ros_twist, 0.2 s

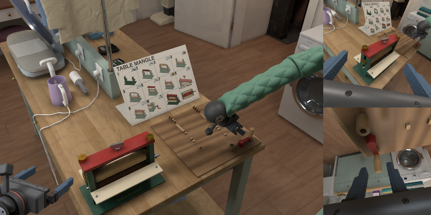R 639 -313 105, -10 -67 -74, 99 -9 -5, 37. L 629 471 365, 53 -76 -37, -82 -58 0, 110. Base. Camera 1 536 1032, 64 -45 -62, -58 -81 -1

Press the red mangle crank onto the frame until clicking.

right_twist: {linear: {x: -0.040, y: -0.058, z: -0.064}, angular: {x: -0.13, y: -0.16, z: 0.17}}
right_gripper: {position: 0.037}
left_twist: {linear: {x: -0.001, y: 0.000, z: 0.000}, angular: {x: 0.00, y: 0.00, z: 0.00}}
left_gripper: {position: 0.110}
cmd_vel: {linear: {x: 0.000, y: 0.000}, angular: {z: 0.00}}
